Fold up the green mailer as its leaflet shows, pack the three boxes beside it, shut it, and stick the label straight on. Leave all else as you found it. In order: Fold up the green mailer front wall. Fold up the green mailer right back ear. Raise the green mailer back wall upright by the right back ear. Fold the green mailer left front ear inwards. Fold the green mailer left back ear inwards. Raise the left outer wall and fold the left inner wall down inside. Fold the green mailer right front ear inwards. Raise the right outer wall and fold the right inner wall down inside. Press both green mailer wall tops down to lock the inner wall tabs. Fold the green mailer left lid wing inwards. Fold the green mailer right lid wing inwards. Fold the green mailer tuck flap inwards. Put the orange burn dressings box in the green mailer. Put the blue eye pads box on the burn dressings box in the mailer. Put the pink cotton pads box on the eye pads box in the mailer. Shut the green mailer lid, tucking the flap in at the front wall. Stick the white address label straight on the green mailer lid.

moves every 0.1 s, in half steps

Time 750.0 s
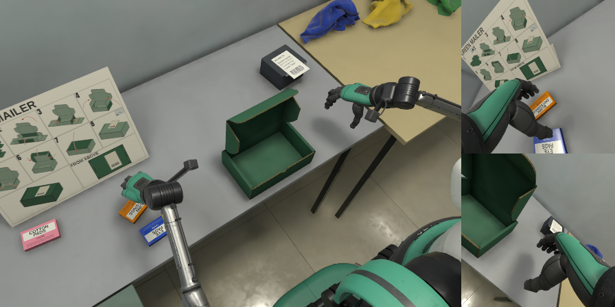C558 R587713422493600505432492573078t515500625i521593625m504593625r488594622l473592608e688685379 L450726359499600503576503435084t515503625i521404625m504403626r487403621l473404607e501691265

L428512505498472501500
L468504504
L494500502
hold
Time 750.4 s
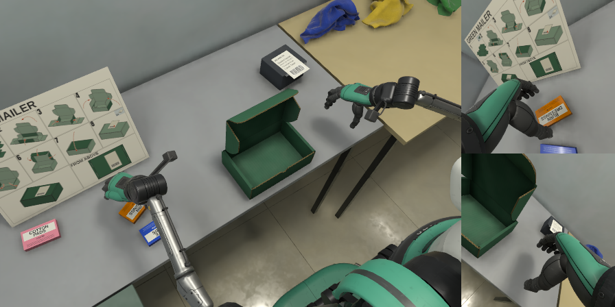C558 R587713422493600505432492573078t515500625i521593625m504593625r488594622l473592608e688685379 L438728360499600501585502448084t515503625i521404625m504403626r487403621l473404607e500690272

hold
L500500500
hold
R501498498 L501496498
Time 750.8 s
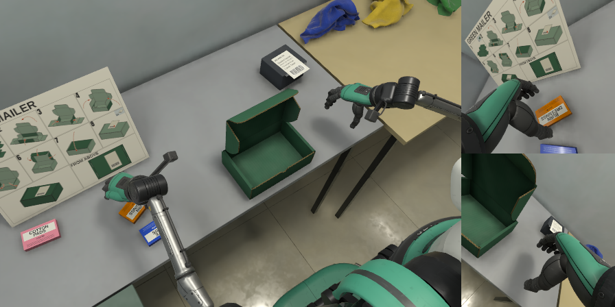C558 R587713422493600504432492573078t515500625i521593625m504593625r488594622l473592608e688685379 L439728360498600501585502447084t515503625i521403625m504403626r487403621l473404607e500690272

R503498497 L503496495500498500500
L501496498
hold
hold
hold
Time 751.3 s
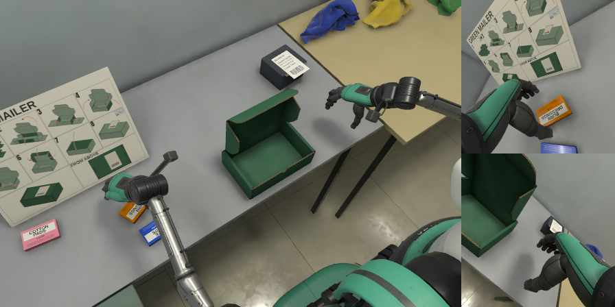C558 R587713421493600504432492573078t515500625i521593625m504593625r488594622l473592608e688685379 L439727360498600501586502448084t515503625i521403625m504403626r487403621l473404607e500690272

L502528506t500496500i500505500m500505500r500504500l500502501
L505554509t500492501i500504501m500502500
L504554507t500499500i500501500r500502500
L501540504t500496500i500502500m500501500r500501500
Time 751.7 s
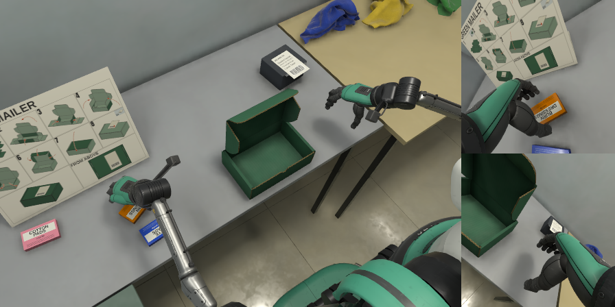C558 R587713421493600504432492573078t515500625i521593625m504593625r488594622l473592608e688685379 L439736361498600501585502448076t515497625i521407626m504406626r488407621l473406607e502692273

L500534500t500485500i500509500m500505500
L500530500t500501500i500499500m500500499
L500518500i500498500m500500499
Lt500508499m500499500
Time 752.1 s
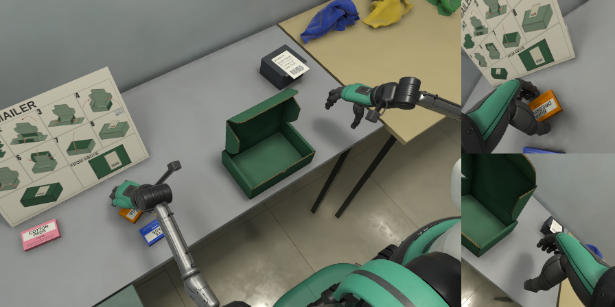C558 R587713421493600505432492573078t515500625i521593625m504593625r488594622l473592608e688685379 L439742361498600501585502448072t515495625i521409626m504408625r488407621l473406607e503694274

Lt500504499
hold
Lt500499499m500503500r500503500l500502501
Lt500495500i500503499m500505500r500505500l500504502
